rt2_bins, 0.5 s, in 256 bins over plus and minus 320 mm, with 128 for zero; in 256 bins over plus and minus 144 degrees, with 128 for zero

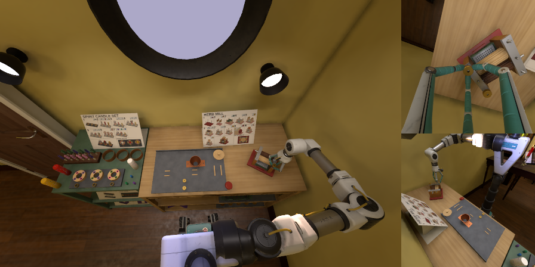R 417 -552 132, 2 0 -100, 98 -18 2, 20, tips 0 -16 199, 15 9 199, -14 8 199. Base. Camera 43 -18 1186, 54 -4 -84, -8 -100 -1

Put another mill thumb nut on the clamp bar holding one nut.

0 128 128 128 128 128 109 246 128 128 128 128 128 128 128 129 128 128 128 128
